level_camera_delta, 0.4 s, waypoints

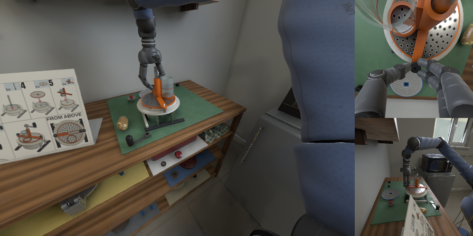R -130 244 618, -1 100 0, -85 -1 -52, 13, tips 0 -18 175, 15 18 177, -15 18 177. Base. Camera 387, 0 61 79, 100 0 0

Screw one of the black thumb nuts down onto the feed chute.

R502500497499584499487t500521490i500486495m500485495 B500500500
